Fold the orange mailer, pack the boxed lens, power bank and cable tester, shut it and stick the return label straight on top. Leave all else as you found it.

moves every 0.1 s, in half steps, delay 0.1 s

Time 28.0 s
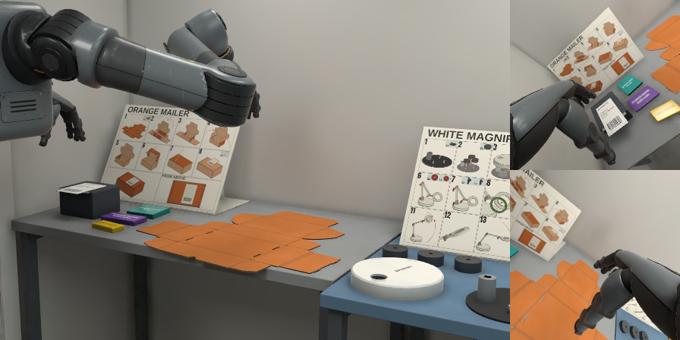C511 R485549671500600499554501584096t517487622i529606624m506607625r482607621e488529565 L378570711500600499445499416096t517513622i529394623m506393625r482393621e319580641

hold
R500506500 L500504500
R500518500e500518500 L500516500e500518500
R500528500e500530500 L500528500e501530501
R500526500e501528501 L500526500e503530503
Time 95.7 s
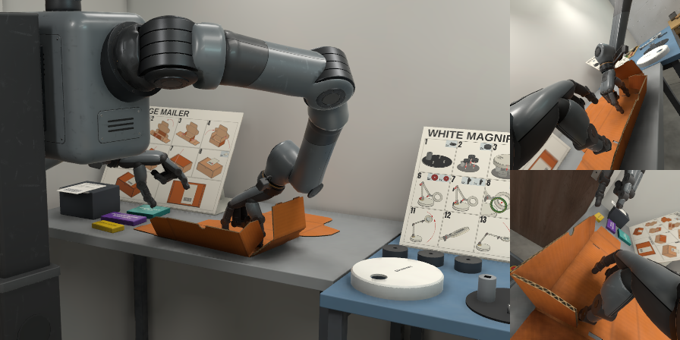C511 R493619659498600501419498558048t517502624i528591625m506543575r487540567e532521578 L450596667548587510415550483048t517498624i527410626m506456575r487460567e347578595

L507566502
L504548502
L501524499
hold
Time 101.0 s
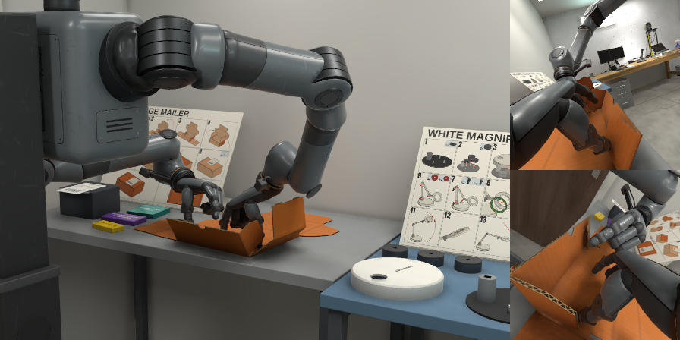C511 R492620659499600500419499558049t517501623i528591625m506543575r487540567e532522579 L473610660520579442424550541047t517497623i528410625m506456575r487460567e376576650

Rt498511501 L504506507t500501500
Rt498512501
Ri500500501
hold
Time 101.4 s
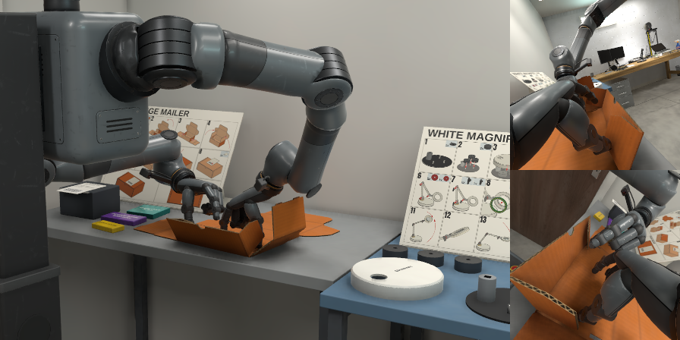C511 R492620659499600500419499559049t517501624i528591625m506543575r487540567e532522579 L473610661520579442424550541048t517498623i528410625m506456575r487460567e377576650

L502496509503494497500t500497497i500505493
Rt499506501i500498500 L498478515510486493500t500491490i499511486
R500534497t500510501i499491500m500500498r500500498 L492466518519482491500t500487485i499511486
Rt501518500i499483499m500500497r500500497 L486466515525482489500t500489487i499510491
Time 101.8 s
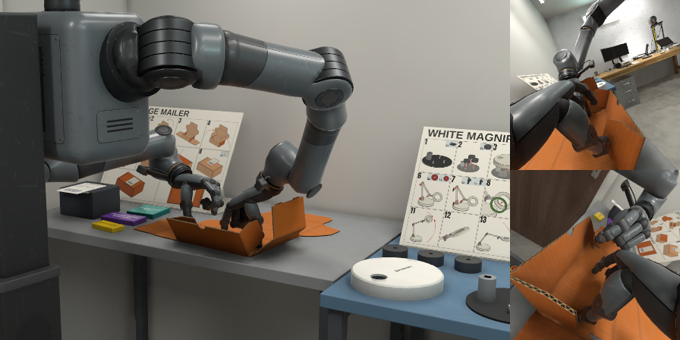C511 R492620659499600500419499559049t517501624i527590626m506543575r487540567e532522579 L473607663527581448423550539037t517491618i527419615m506456575r487460567e373576649

R502532496t501524500i499479499 L487470512526482487500t500491493i499509497
Rt501523500i499482499m500500497r500500497 L487472512525482486500t501492498i500503499
Rt501519500i499487500m500500497r500500497 L478468514523482487500t501495499i500504499
Rt501514500i500494500m500500497 L462460521519482491500t500497499
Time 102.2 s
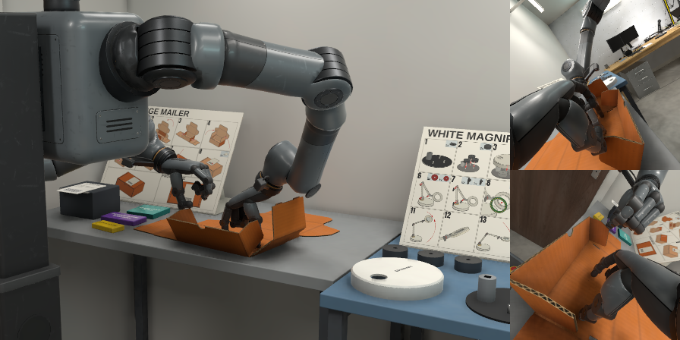C511 R492620660499600500419499559041t517504624i527580625m506544571r487540563e532522579 L469599666541586470422550537021t517480608i526428609m506456575r487460567e362578642

Rt500508500i501500500m500500497r500500497 L459462532511482498500
Rt499504500i500503500m500500497 L467476554508484509500i500503499m500500499
Rt499500500i501505500m500500497r500500497 L488496576507488520500t500501500i500501500m500500499
R504534496t499499500i501507500m500501498r500501499 L509518594508492527500t500499500i500502500
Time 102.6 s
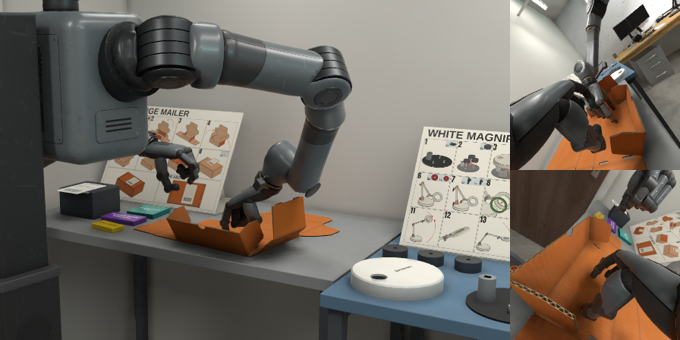C511 R491620660499600500419499559036t518508624i526579625m506544567r487540560e532522579 L460592675542589485416545532018t517478607i526431608m506456575r487460567e353576639

Rt499497500i501508500m500501500 L524534602510494529500i500499501m500500501
Ri501509500m500500502r500501502 L529542601510494529500t500499500m500500501
Rt499496500m500500504r500500503 L529550592509492525500
Rr500500503 L530564584506494516500
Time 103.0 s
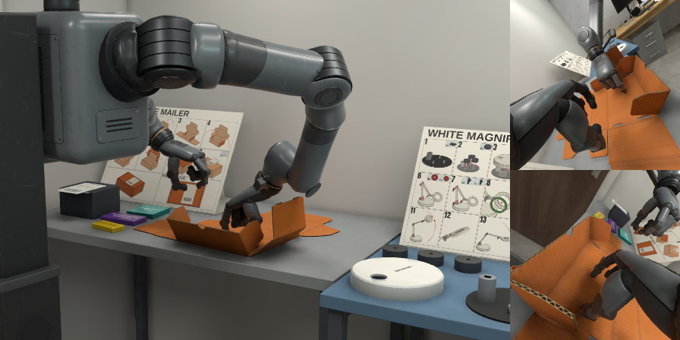C511 R492620660499600500419500558037t518509624i527580625m506544567r487541560e532521579 L464599696523597492408524530017t517477607i526431609m506456575r487460567e362571654

Rt499495500i501508501m500500503r500499503 L529574574504494507500
Rm500500503 L526574562503494503500
Ri501508500r500500502 L522568545
Rm500500502r500500502 L514556522
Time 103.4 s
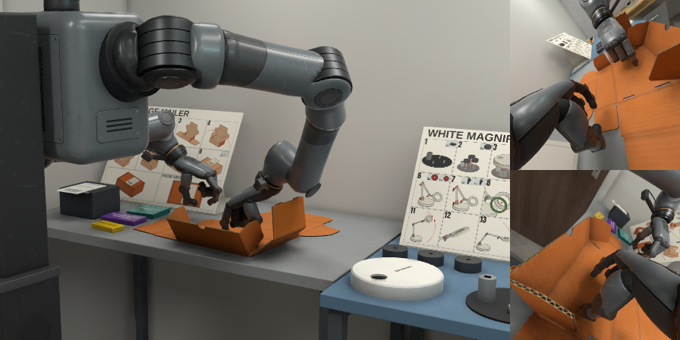C511 R491620660499600500419499558038t518508624i527581625m506544571r487540563e532522579 L469614710517598495405518527017t517477607i526430609m506456575r487460567e374567661

Ri501508500 L508540506501500501500
L504522502
Rm500500501
hold
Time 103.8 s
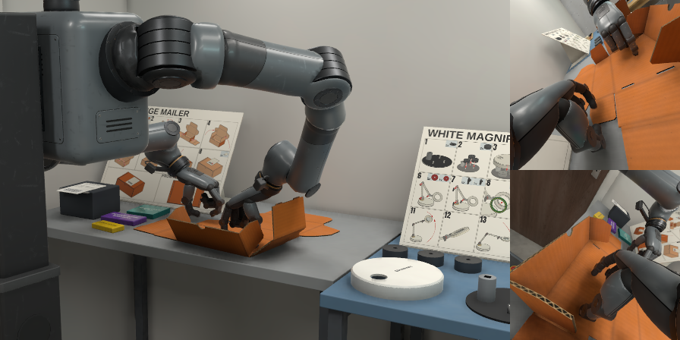C511 R491620660499600500419499558040t519507624i527585625m506544573r487540565e532522580 L470621711517598495405517527017t517477607i526430609m506456575r487460567e378567662

hold
Rt498495500
Rr500500501
L504504502
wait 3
L507504502
L509506498
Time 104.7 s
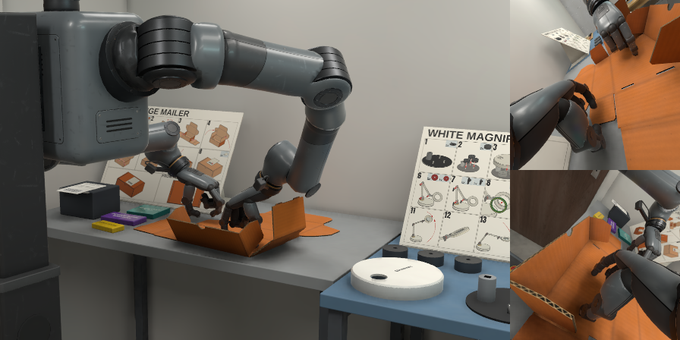C511 R491620660499600500419499559040t519507624i527585625m506544573r487540566e532522579 L470621711517598496405517527017t517477607i526430609m506456575r487460567e378567662

L509506498
L507508499
L504510502
L503512503
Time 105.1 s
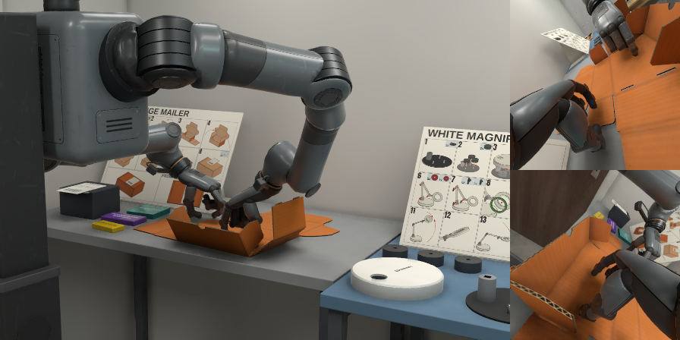C511 R491620660499600500419499559040t519507624i527584625m506544573r487540566e532522579 L471621710517598496405517527017t517477607i526430609m506456575r487460567e378568661

L504512504
L504512504
L504510504
L503510503
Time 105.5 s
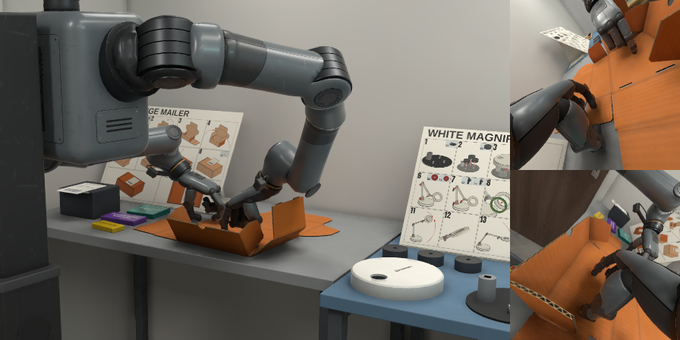C511 R491620660499600500419499559040t519507624i527584625m506544573r487540566e532522579 L471623710517598495405517527017t517477607i526430609m506456575r487460567e379568661

L503512503
L504514504
L506502503
L504502502
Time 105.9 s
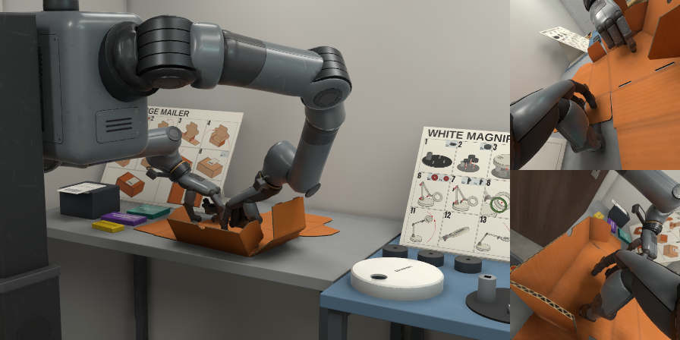C511 R491620660499600500419499559040t518507624i527584625m506544573r487540566e532522579 L471624710517599496405517527017t518476607i526430609m506456575r487460567e379568661

hold
hold
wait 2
L510506499
L519506494
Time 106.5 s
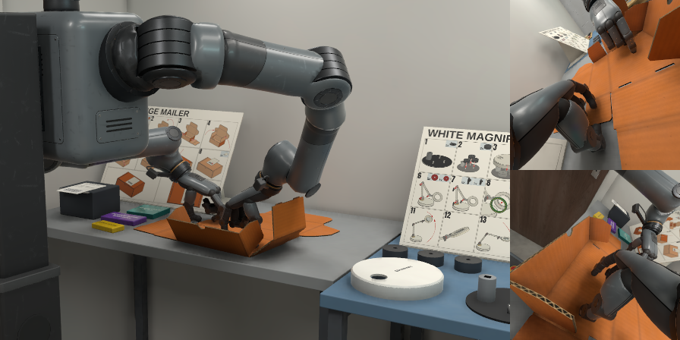C511 R491620660499600500419499559040t518507624i527584625m506544573r487540566e532522579 L471624709517598496405517527017t517477607i526430609m506456575r487460567e379568661

L520508493
L522508491
L519510491
L517510492
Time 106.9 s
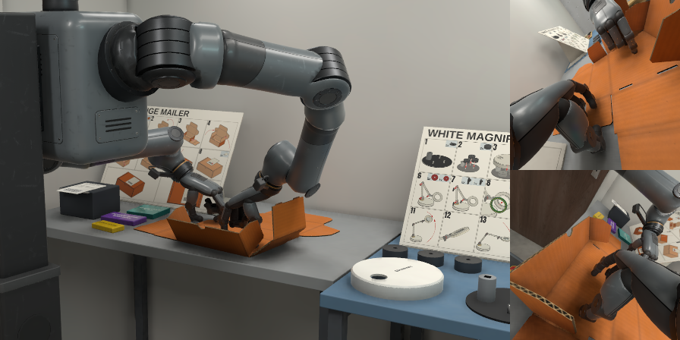C511 R491620660499600500419499559041t519506624i527583625m506544573r487540566e532522579 L473623709516599496405517527019t516479608i526430609m506456575r487460567e380568661

R506534492
L516510494t502497499
Lt503497499
L513506494t503496499
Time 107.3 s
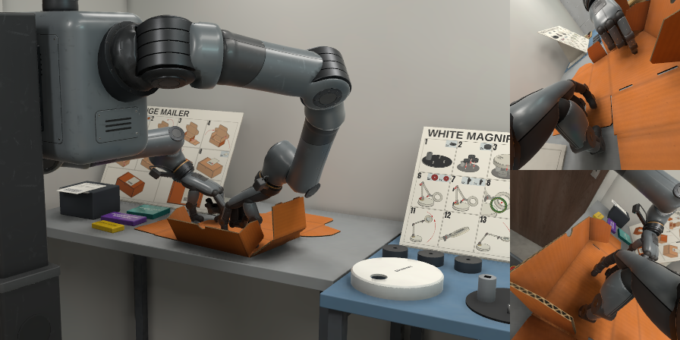C511 R491620660499600500419499559041t519506624i527583625m506544573r487540566e532522579 L473623708516599496405516527019t516479608i526430609m506456575r487460567e380568660

L512500492
L512496492t504495499
L512490492t504494498
R506534492 L513486491t505493498
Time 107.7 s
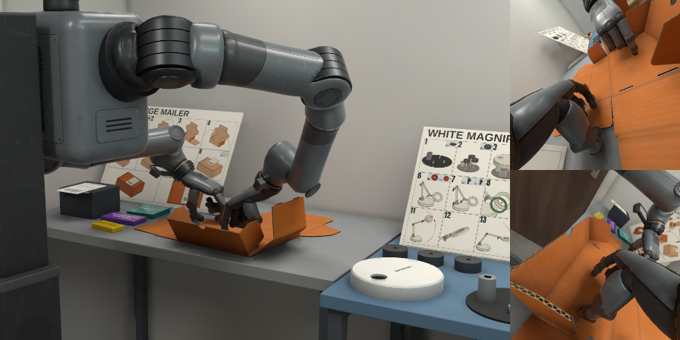C511 R491620660499600500419499559041t519506624i527583625m506544573r487540566e532522579 L473622708516599496405517527020t515480609i526430609m506456575r487460567e380568660

L515484489t505493497
L518484487t506492497
L519484485
L522484483t506491497
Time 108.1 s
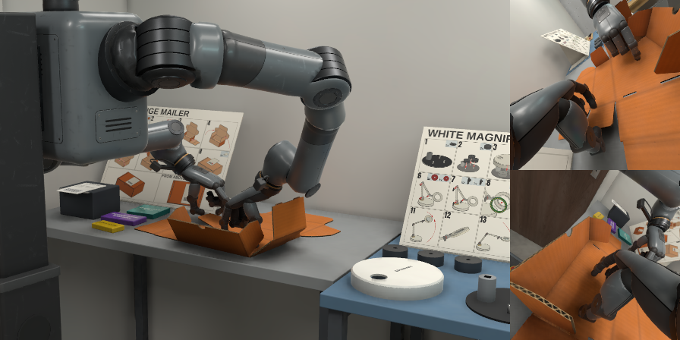C511 R491620660499600500419499559041t519506624i527583625m506544573r487540566e532522579 L474618708517599496405517527020t515480608i526430609m506456575r487460567e379568661

L521486484t507491497
L507486496t507491497
L492492510
L480514526t498501501
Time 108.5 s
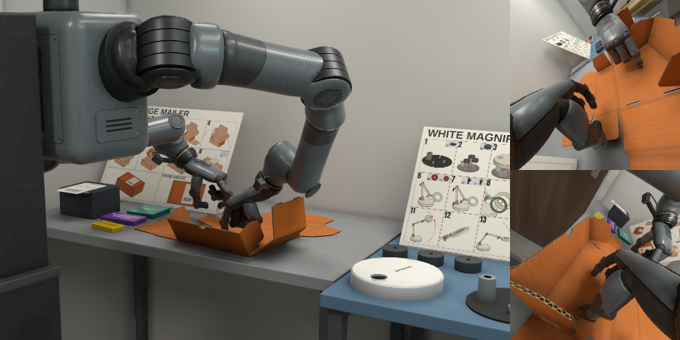C511 R492620660499600500419499559040t519507624i527584625m506544573r487540566e532522579 L475613706517599496405517528012t521472605i526430609m506456575r487460567e378568661

L479542524t496505503
R503534494 L485554516
L497546508t498504501
L511528498
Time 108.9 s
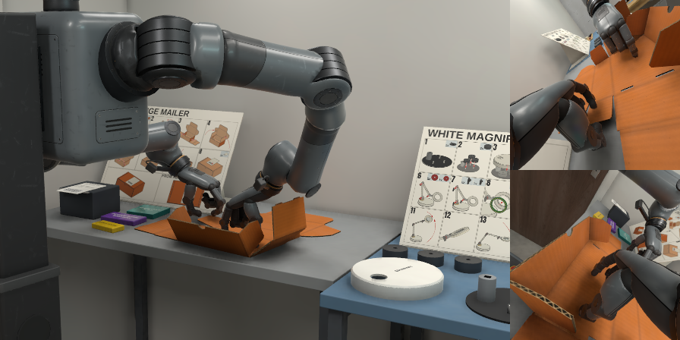C511 R492620660499600500419499559041t519507624i527584625m506544573r487540566e532522579 L471621710517598495405518527016t518476608i526430609m506456575r487460567e378568661

L523512490t499501500
L526504487
L525500489
R505534493 L525492489
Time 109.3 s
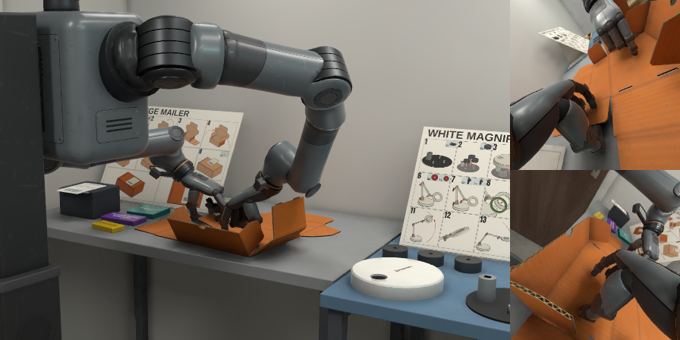C511 R491620660499600500419499559041t519506624i527584625m506544573r487540566e532522579 L474623707517598495405517527018t517477608i526430609m506456575r487460567e380568660

L520480493
L523470490
L529464485
L538468479497500497500
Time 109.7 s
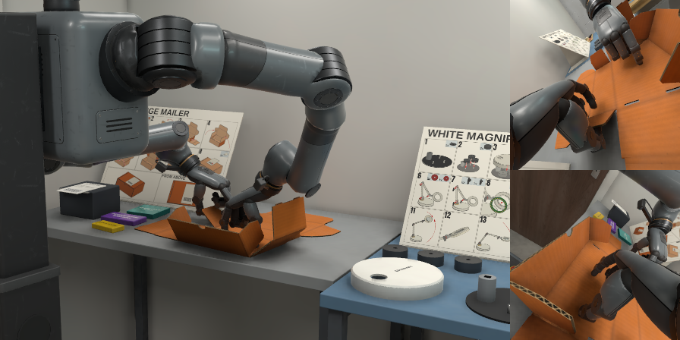C511 R491620660499600500419499559041t519506624i527584625m506544573r487540566e532522579 L478617704517598496405517527017t517477608i526430609m506456575r487460567e380569660

L545478475497500494500
L547490474496502487500
L545502473494506484500
L537518475496512493500t501499499
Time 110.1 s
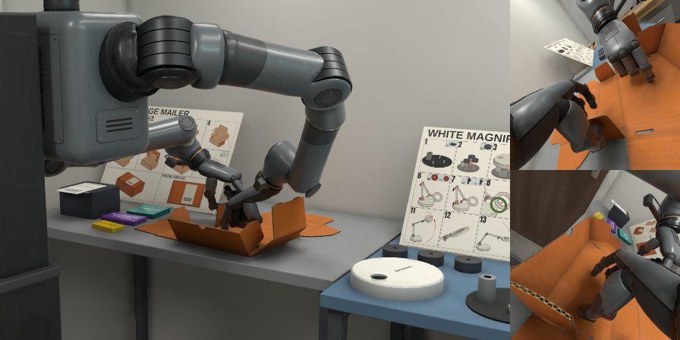C511 R491620660499600500419499559041t519506624i527584625m506544573r487540566e532522579 L487612698524597493407525528018t517477608i526430609m506456575r487460567e383569659

L531528480501518504500
L525536486506518516500
L520538490510514523500
L516538494510508523500
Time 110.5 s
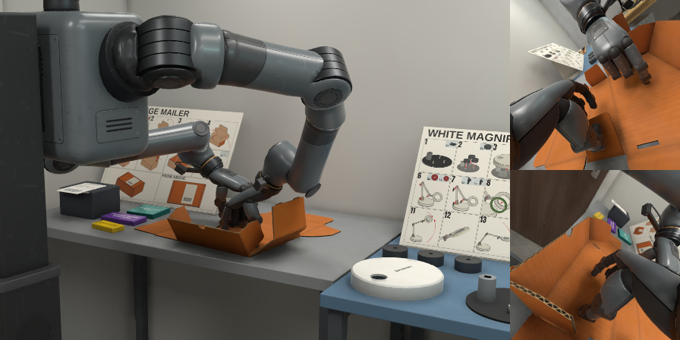C511 R491620660499600500419499559041t519506624i527584625m506544573r487540566e532522579 L493618693517598493410519540017t518477607i526430609m506456575r487460567e390568660

L513534496509504522500t500500501
L510522499
L506512500501500504500
Lt499501502
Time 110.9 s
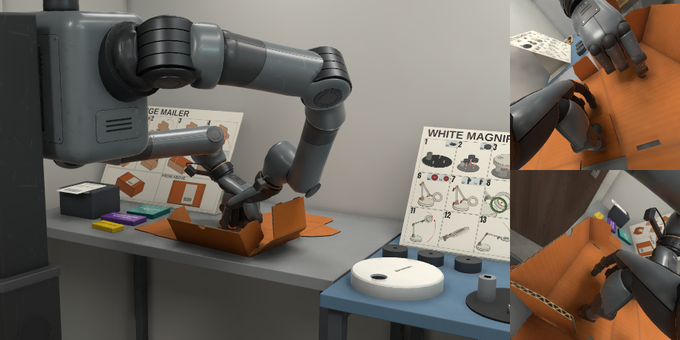C511 R491620660499600500419499559041t519507624i527584625m506544573r487540566e532522579 L494622692505600498410506543017t518476606i526430609m506456575r487460567e397565661

hold
L504510504t500498502i500503500
L501506507499502499500t500496501i500505500
L498500510497504497500i500505500
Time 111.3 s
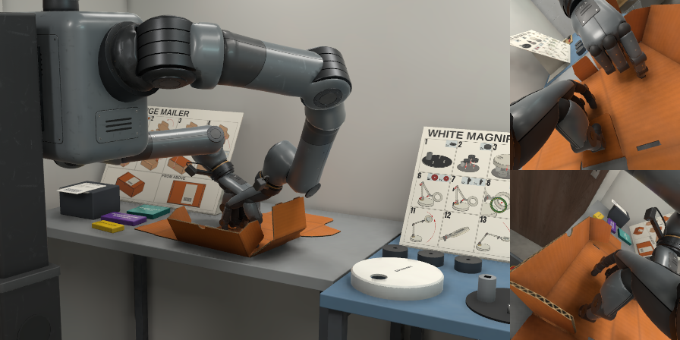C511 R491620660499600500419499559041t519507624i527584625m506544573r487540566e532522579 L494622692505600498410505544016t518476607i526432609m506456575r487460567e397565661

L496496514497506497500t499497500i499505500
L496492517497506497500t500498500i500505500
L495490515497506497500t500498500i500505500
L496490514497504497500t500498500i500505500
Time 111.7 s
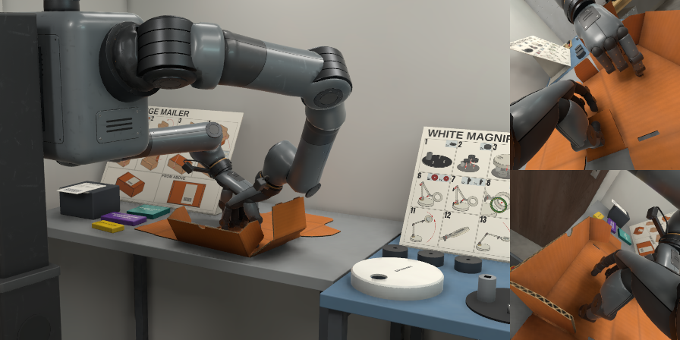C511 R491620660499600500419499559041t519507624i527584625m506544573r487540566e532522579 L493620694507600496412508548008t518472607i525438609m506456575r487460567e397564662

L498490513497504497500t500497500i500505500
L496490514499506499500t500497500i500501500
L493494517500506500500t500497500
L492498518500504503500t500496500i500499499
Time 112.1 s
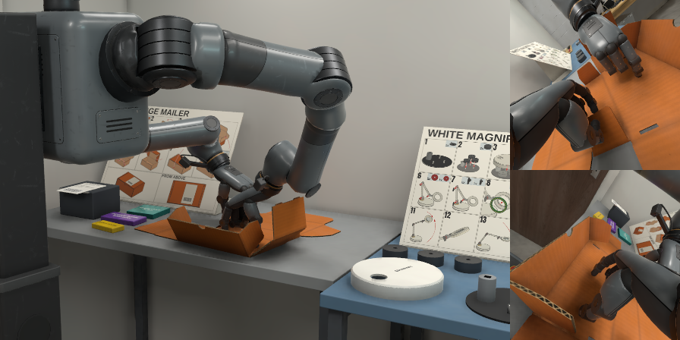C511 R492620660499600500419499559041t519507624i527584625m506544573r487540566e532522579 L492617695509599495415510551004t518469608i525441609m506456575r487460567e396563664

L490500519501504504500t500496500
L490502519501504504500t500501500i500501499
L492502518501504504500t500496498i499508497m500500498r500500499
L493500517t501489494i499513493m500500497r500500497
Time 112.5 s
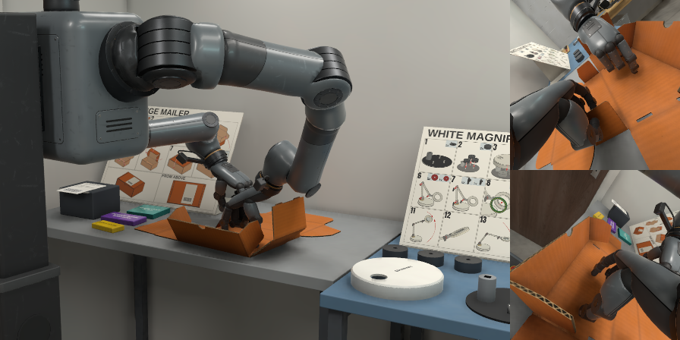C511 R492620660499600500419499559041t519507624i527584625m506544573r487540566e532522579 L489616699507600496416508554001t518466607i525440609m506456575r487460567e396561665

L493502517501504504500t502484491i499516490m500500497
L491504517503504506500t502486493m500500497r500500497
L492508518503504506500t502485492i499513492m500500497r500500497
L492510518501504504500t502485493m500500497r500500497
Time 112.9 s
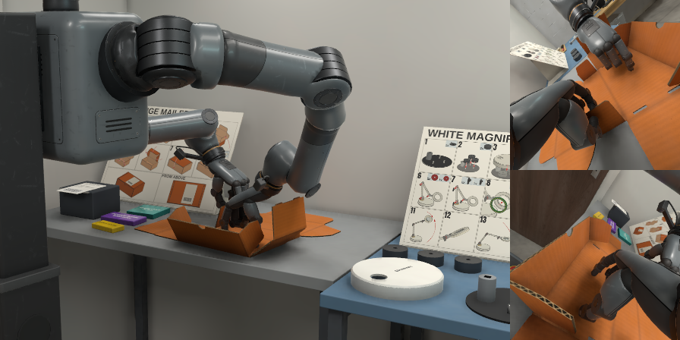C511 R491620660499600500419499559041t519507624i527584625m506544573r487540566e532522579 L486614701504600498417504556000t518463606i525446606m506456569r487460563e396559667

L493512519503504506500i499512494m500500497r500500497
L495514518503504506500m500500497r500500497
L498516515501504504500
R503536494 Lm500499498r500499497
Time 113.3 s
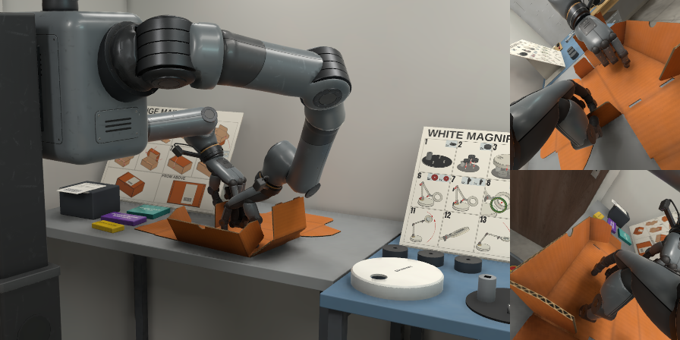C511 R491620660499600501419499559041t518507624i527585625m506544573r487540566e532522579 L484614703501600500418500558000t519462606i525446606m506456566r487460559e396558668

hold
hold
L500508500507502496500t501486492m500500499r500499499
L493500490515502489500
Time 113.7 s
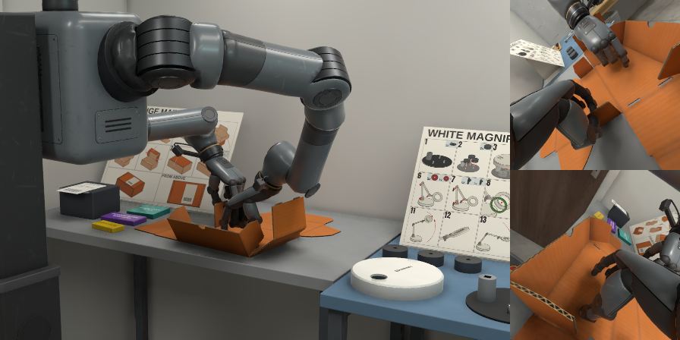C511 R491620660499600501419499559041t518507624i527585625m506544573r487540566e532522579 L483614703501600501419500558000t519462606i525446606m506455564r487459557e396558668

L487494479518502487500
L482492474519502485500
L480494469521502487500t503484491i499514492r500499500
R507534493 L482498468521502487500
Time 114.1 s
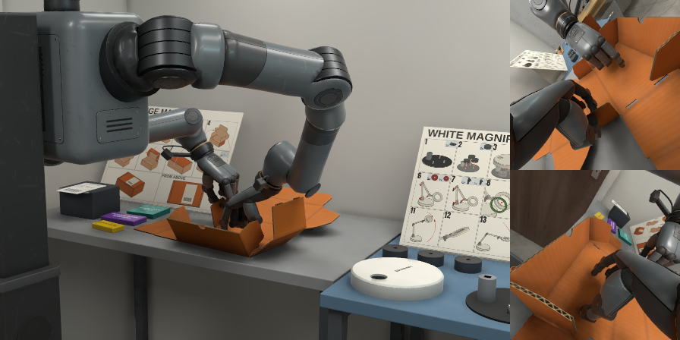C511 R491620660499600500419499558042t518506624i527586625m506544573r487540566e532522579 L480611700512598516419500558000t517462606i525446607m506455563r486458557e384564665

L483502467519504485500
L482508465519504485500t503483490i499515490
L482512462519502485500
R506532495 L482520462519502488500
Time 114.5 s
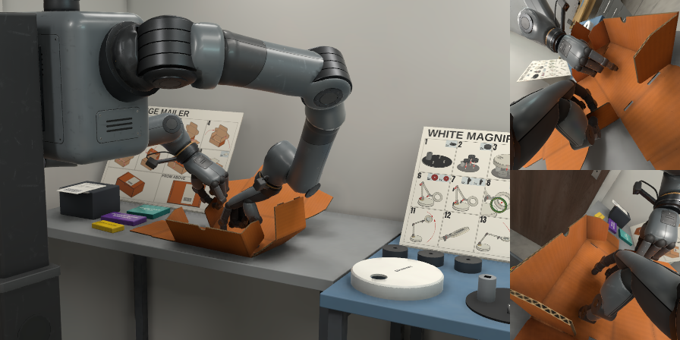C511 R491620660499600500419499558044t518505623i527588625m506544573r487540566e532522579 L476609695523592532418500558000t516462606i525446609m506455563r486457557e370570658

L482526465519504488500
L483532467518504487500t505483492i499517488
R507534496 L486536470516504488500
L490536477515504492500
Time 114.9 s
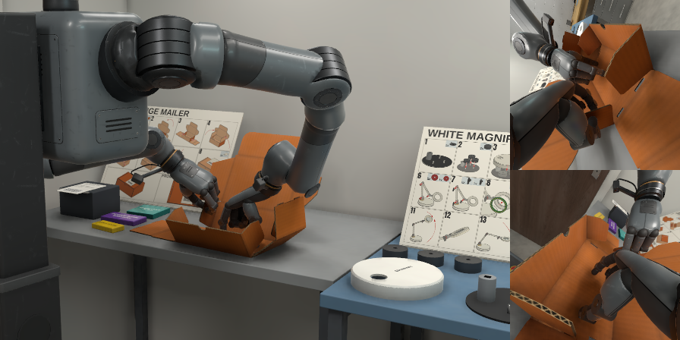C511 R491620660499600500419499558045t518504623i527587625m506544573r487540566e532522580 L472611689533583546418501558000t516462606i525446610m506455563r486457557e359574648

L498528489510502496500
L504520496503502500500
hold
hold
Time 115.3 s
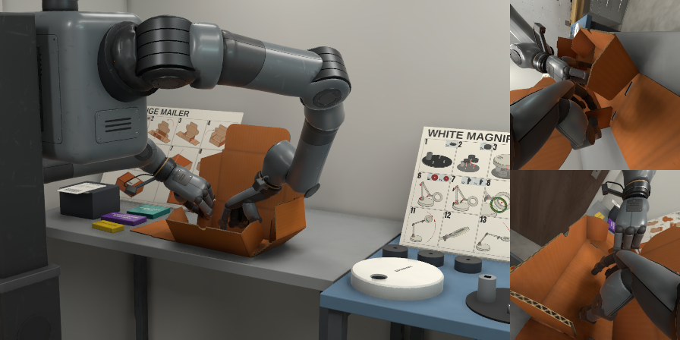C511 R491620660499600500419499558045t518504623i527587625m506544573r487540566e532522579 L470613687537578551418501558000t517462606i525446609m506455563r486457557e354575643

L506520497
L503526494
L502528493
L502526493
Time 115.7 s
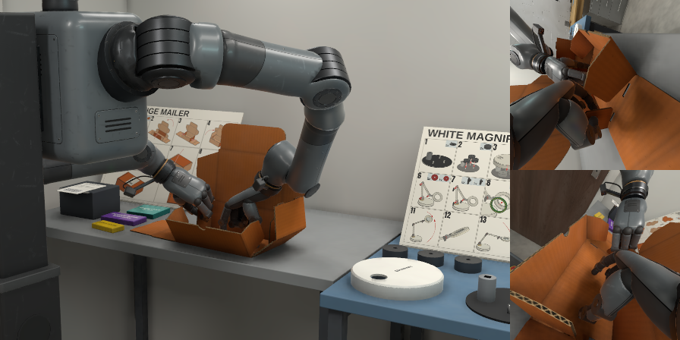C511 R491620660499600500419499558045t518504623i527587625m506544573r487540566e532522579 L470614686537578551419501558000t517463606i525446609m506455563r486457557e354575642

hold
hold
L508518500
hold
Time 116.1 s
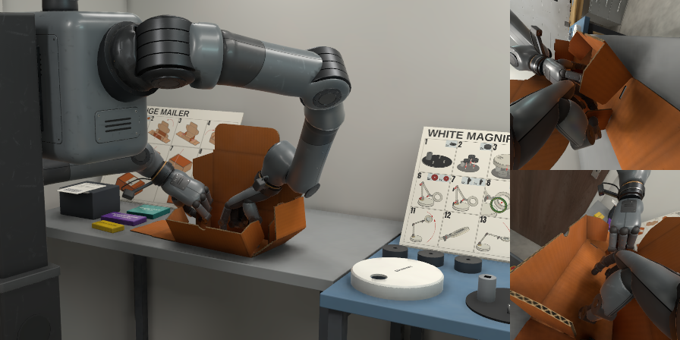C511 R491620660499600500419499559045t518504623i527587625m506544573r487540566e532522579 L469615685537578551419501558000t517463606i525446610m506455563r486457557e353575641

hold
R507502499
R507496496 Lt504483492i499516487m500500501
R504488499i500502500m500500502r500500501
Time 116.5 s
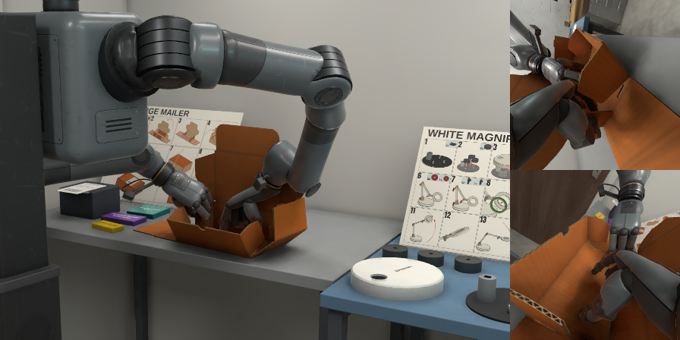C511 R492619659499600500419499558047t517503624i527589625m506544573r487540566e532521579 L470615685537578551419501558000t516462606i524447609m506455562r486457557e353576641

R500476497t500499500
R499454496501498499500m500500501
R499436493500496500500 L497512500
R502424490499496499500
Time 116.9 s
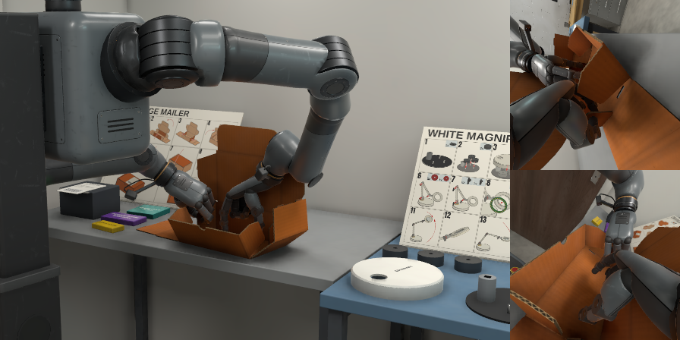C511 R492612658499600501418499558048t517502624i528590625m506544575r487540567e534517577 L471615685537578550419501559000t516462607i524447609m506455562r486457557e354575642

R501420489499496499500
R499436490497496500500
R500460494
R501482499
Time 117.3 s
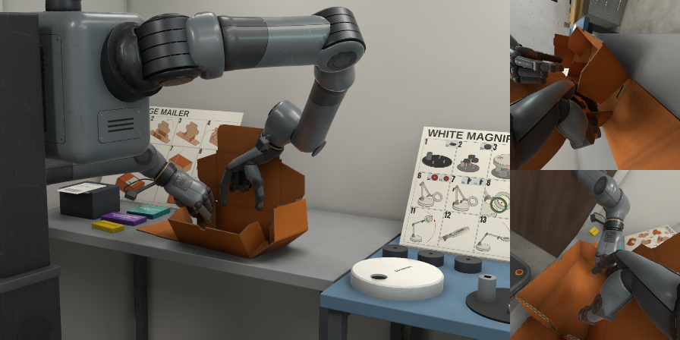C511 R492597656500600500417500555048t517502624i528590625m506544575r487540567e535504573 L471615685537578550419500559000t516462607i524447609m506455562r486457557e354575642

R501496499 L499512499
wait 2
R501502501
hold
R503502503
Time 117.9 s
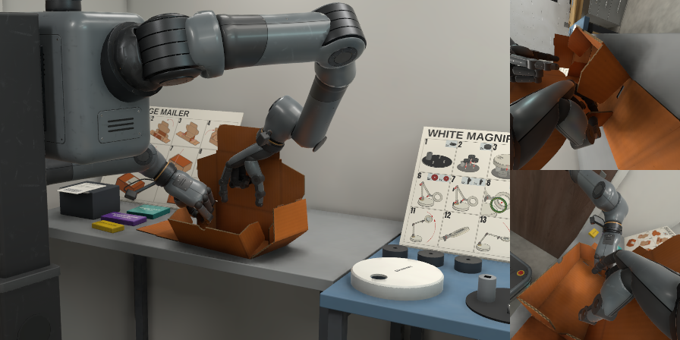C511 R492595655500600499416500555048t517502624i528590625m506544575r487540567e535503572 L471615685537578550419500559000t516462607i524447609m506455562r486457557e354575642

hold
hold
Li499516487
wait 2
Rt500499500i500501500m500500501
Rt500496500i500505500m500501511
Rt500491499i501507500m500510531
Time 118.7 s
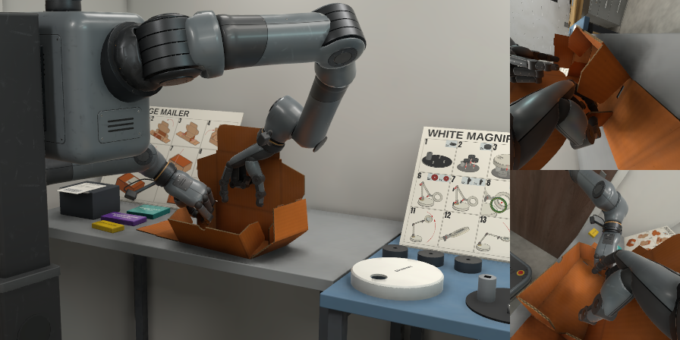C511 R493595656500600499416500555049t517502624i528591625m506544576r487540567e535503573 L471615685537578550419501559000t516462607i524447609m506455562r486457557e354575642

Rt500488499i501513499m500538546
Rt500489498i501509499m500560537
Rt500493499i501507499m500545520
Ri500503499m500527502
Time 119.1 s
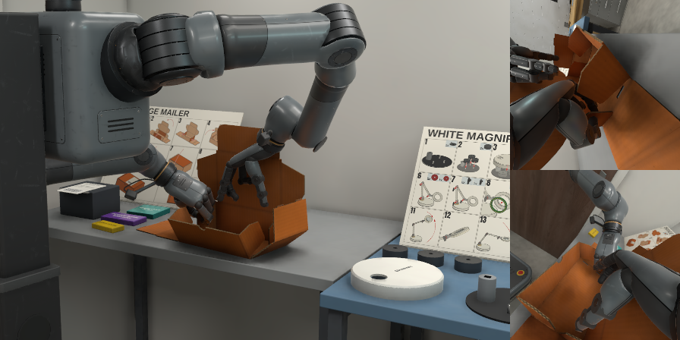C511 R493595656500600499416500555090t517489622i529604624m506588625r487540567e535503572 L471615685537578550419501559000t516462607i524447609m506455562r486457557e354575642

Rm500512499
hold
Rt502511502i501507497m500491500
Rt502514502i501505498m500488501
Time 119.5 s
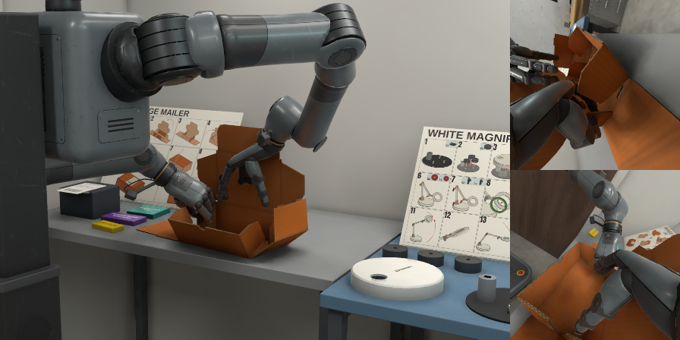C511 R493595656500600499416500555096t517488622i529607623m506606625r487540567e535503572 L471615685537578550419501559000t516462607i524447609m506455562r486457557e354575642

Rt502514502i501505498m500488501
Rt502515500i501505497m500488499
Rt502512499i501505497m500488499
Rt501509499i501505497m500488499
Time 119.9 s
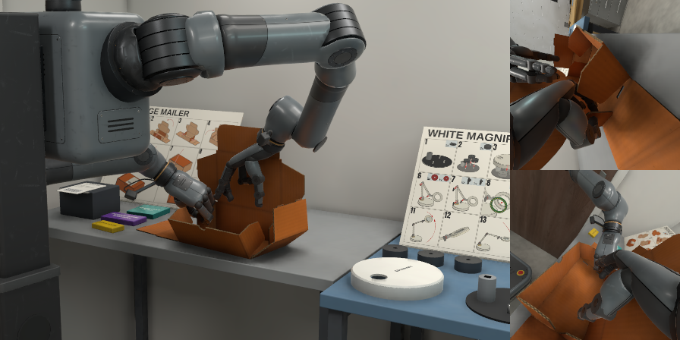C511 R493595656500600500416500555078t519506624i530612621m506589625r487540567e535503572 L471615685537578550419501559000t516462607i524447609m506455562r486457557e354575642

Rm500492500
Rt500501500
hold
Ri501505498 Lt505484493i499516486
